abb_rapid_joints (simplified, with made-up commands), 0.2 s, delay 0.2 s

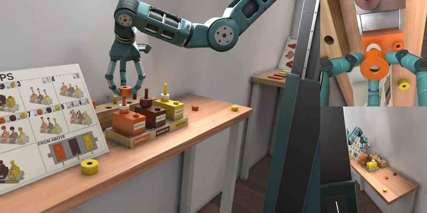R joints 23 35 73 -41 -100 -107, 507 -254 168, 0 0 -100, 28 96 0, 38, tips 0 -26 152, 25 14 152, -24 14 152. Torso joints 813. Base. Camera 854 586 397, -47 -83 -30, -87 48 4
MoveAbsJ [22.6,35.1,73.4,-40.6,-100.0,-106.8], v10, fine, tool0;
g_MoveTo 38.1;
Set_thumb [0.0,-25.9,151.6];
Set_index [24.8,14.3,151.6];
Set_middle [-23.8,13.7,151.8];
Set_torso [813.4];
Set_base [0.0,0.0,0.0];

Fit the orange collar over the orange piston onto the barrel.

MoveAbsJ [22.6,34.1,66.1,-39.9,-93.7,-101.4], v150, fine, tool0;
g_MoveTo 23.1;
Set_thumb [0.0,-17.6,148.4];
Set_index [14.2,8.1,147.4];
Set_middle [-12.9,7.4,147.4];
